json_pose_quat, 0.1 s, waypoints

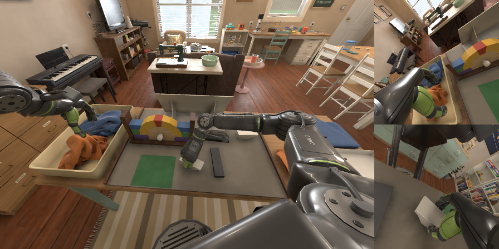R 377 -146 826, 14 11 -98, -68 74 -1, 40, tips 15 18 124, 24 73 125, 6 73 125, -10 40 63, -21 40 57. L 506 195 1074, 0 2 -100, -98 19 0, 62, tips 14 -8 124, 24 -85 125, 6 -85 125, -10 -40 66, -21 -39 60. Base. Head -20 45. Camera 100 -28 1386, 66 -24 -71, -34 -94 0
{"right": {"position": [0.377, -0.146, 0.826], "rotation": [0.085, -0.361, 0.928, 0.029], "gripper": 0.040, "thumb": [0.015, 0.018, 0.124], "index": [0.024, 0.073, 0.125], "middle": [0.006, 0.073, 0.125], "ring": [-0.010, 0.040, 0.063], "little": [-0.021, 0.040, 0.057]}, "left": {"position": [0.506, 0.195, 1.074], "rotation": [0.007, -0.636, 0.772, 0.007], "gripper": 0.062, "thumb": [0.014, -0.008, 0.124], "index": [0.024, -0.085, 0.125], "middle": [0.006, -0.085, 0.125], "ring": [-0.010, -0.040, 0.066], "little": [-0.021, -0.039, 0.060]}, "base": [0.000, 0.000, 0.000], "head": [-0.349, 0.785]}

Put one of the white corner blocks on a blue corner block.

{"right": {"position": [0.381, -0.145, 0.880], "rotation": [0.087, -0.231, 0.969, 0.017], "gripper": 0.025, "thumb": [0.016, 0.035, 0.121], "index": [0.023, 0.064, 0.123], "middle": [0.006, 0.063, 0.122], "ring": [-0.010, 0.040, 0.059], "little": [-0.021, 0.040, 0.054]}, "left": {"rotation": [0.008, -0.635, 0.772, 0.008], "gripper": 0.063, "middle": [0.006, -0.086, 0.125], "ring": [-0.010, -0.040, 0.065], "little": [-0.021, -0.039, 0.059]}, "head": [-0.337, 0.787]}
